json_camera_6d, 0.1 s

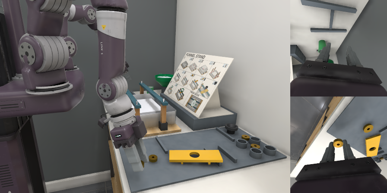R -13 185 519, 32 93 16, 37 -28 88, 29. L -125 -137 1327, 34 64 69, -40 -56 72, 50. Base. Camera 406, -1 -96 -30
{"right": {"position": [-0.013, 0.185, 0.519], "rotation": [-0.870, 0.226, 0.438, 0.373, -0.279, 0.885], "gripper": 0.029}, "left": {"position": [-0.125, -0.137, 1.327], "rotation": [-0.849, 0.524, -0.065, -0.404, -0.565, 0.720], "gripper": 0.050}, "base": [0.000, 0.000, 0.000]}

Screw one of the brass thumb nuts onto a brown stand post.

{"right": {"position": [-0.014, 0.179, 0.519], "rotation": [-0.871, 0.227, 0.435, 0.369, -0.279, 0.886], "gripper": 0.000}, "left": {"position": [-0.125, -0.137, 1.327], "rotation": [-0.849, 0.524, -0.065, -0.404, -0.565, 0.720], "gripper": 0.050}, "base": [0.000, 0.000, 0.000]}
